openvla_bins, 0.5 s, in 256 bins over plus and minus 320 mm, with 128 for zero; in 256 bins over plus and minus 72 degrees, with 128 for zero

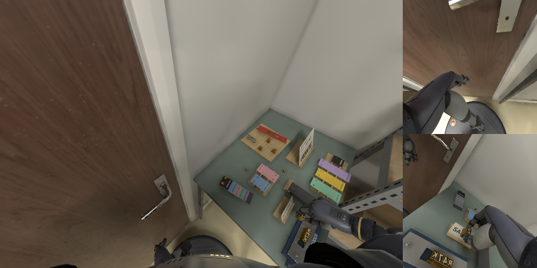R 374 303 519, -14 53 84, -69 -66 30, 3, tips 15 35 124, 17 60 126, 7 45 63, -10 43 56, -22 42 51. L -95 441 545, 29 37 88, 93 13 -35, 96, tips 15 12 123, 21 -106 124, 4 -106 125, -13 -107 122, -28 -104 102. Base. Camera 695, 0 -66 -75

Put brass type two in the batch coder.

128 160 121 128 128 128 0 128 127 128 128 128 128 128 128 128 128 128 128 128 128 128 128 128 128 128 128 128 255 128 128 128 128 128 128 128 128 128 128 128 128 128 128 128 128 128 128
